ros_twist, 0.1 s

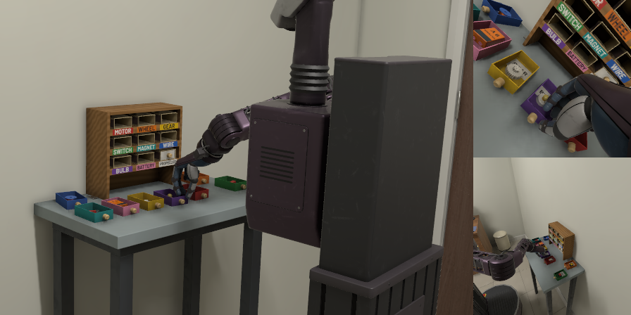R 508 -202 880, 10 0 -100, 100 -2 10, 11, tips 13 27 105, 20 52 105, 5 50 103, -8 34 55, -18 33 50. Base. Camera -572 975 1297, 61 -77 -20, -78 -63 5

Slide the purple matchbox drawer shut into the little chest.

twist: {linear: {x: -0.004, y: 0.000, z: -0.005}, angular: {x: 0.00, y: 0.00, z: 0.00}}
gripper: {position: 0.013}
thumb: {thumb_x: 0.000, thumb_y: 0.000, thumb_z: 0.000}
index: {index_x: 0.000, index_y: 0.000, index_z: 0.000}
middle: {middle_x: 0.000, middle_y: 0.000, middle_z: 0.000}
ring: {ring_x: 0.000, ring_y: 0.000, ring_z: 0.000}
little: {little_x: 0.000, little_y: 0.000, little_z: 0.000}
cmd_vel: {linear: {x: 0.000, y: 0.000}, angular: {z: 0.00}}
